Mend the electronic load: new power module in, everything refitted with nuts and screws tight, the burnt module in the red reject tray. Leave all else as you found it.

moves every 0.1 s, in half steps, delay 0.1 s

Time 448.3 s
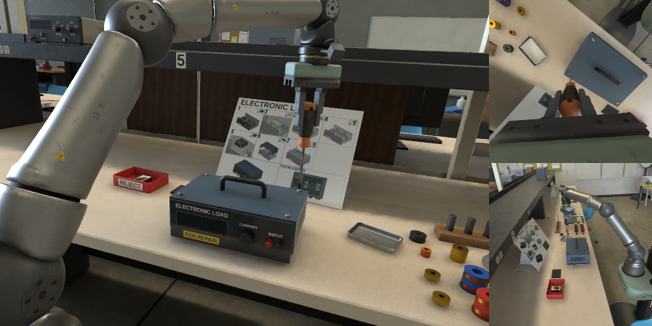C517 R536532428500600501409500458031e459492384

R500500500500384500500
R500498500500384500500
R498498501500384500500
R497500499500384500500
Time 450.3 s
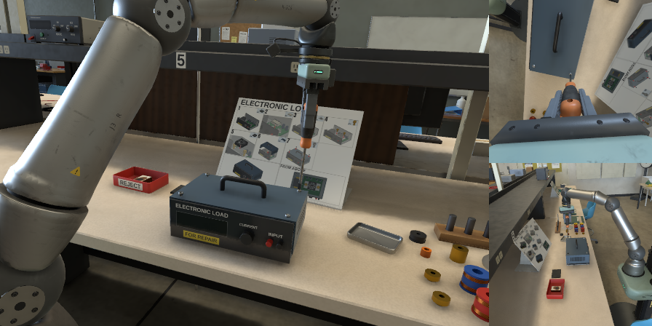C517 R536533427500600501499499600031e469487369

R498508501500594500500
R499506503499614503500
R501506502499618503500e490506519
R499506503501618502500
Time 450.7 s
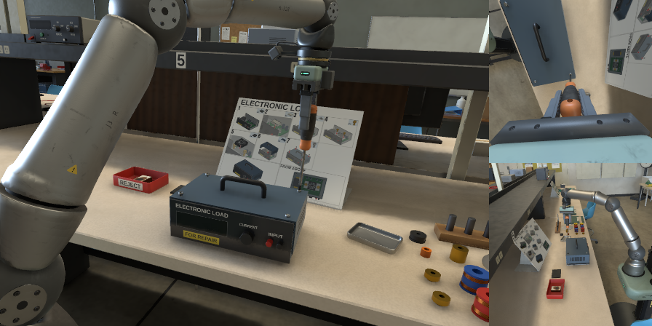C517 R536533428501600501552499585031e467487370

R498506501501620502500
R499506503501620502500
R499506503501618502500
R499506503501618502500
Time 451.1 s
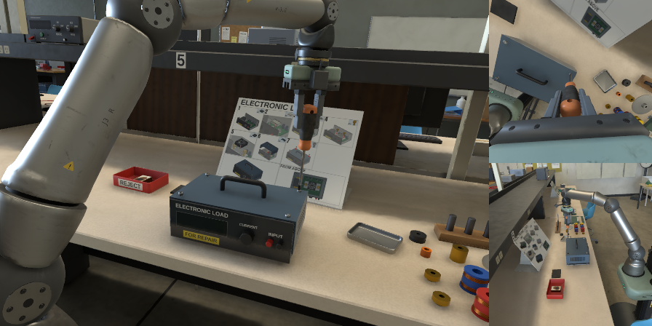C517 R536533427501600501599499513031e465488373

R499506503501620502500
R499506503501620502500
R499506503501618502500
R501506502501618502500
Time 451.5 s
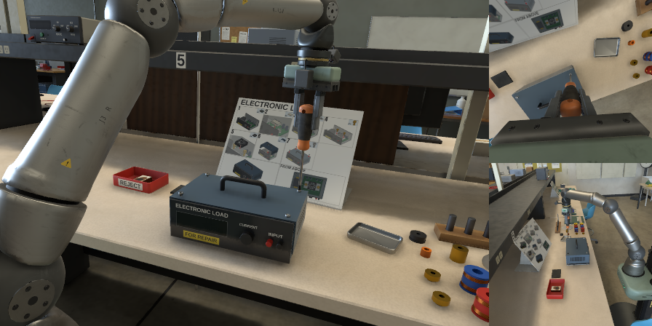C517 R536533428501600500573500431031e463488376

R502506503501618502500e489508522
R499506503501620502500
R499506503500620500500
R501506502502618499500
